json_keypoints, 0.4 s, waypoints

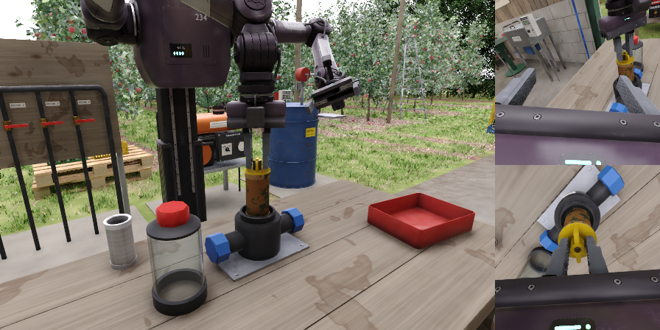R 546 -5 204, 0 0 -100, 54 84 0, 22. L 486 242 314, 68 -72 -14, -70 -60 -39, 110. Base. Camera 1039 -282 362, -85 44 -28, 46 89 -2
{"right": {"points": [546.2, -5.6, 324.4, 534.8, -22.8, 204.4, 557.5, 12.6, 204.5]}, "left": {"points": [404.0, 328.0, 330.3, 440.4, 203.3, 288.8, 531.8, 280.9, 338.9]}, "base": [0.0, 0.0, 0.000]}

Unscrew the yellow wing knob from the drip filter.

{"right": {"points": [546.9, -5.8, 324.0, 526.4, -37.3, 204.0, 566.8, 26.7, 204.1]}, "left": {"points": [404.2, 327.9, 330.3, 440.7, 203.2, 288.6, 532.0, 280.8, 339.0]}, "base": [0.0, -0.1, 0.000]}
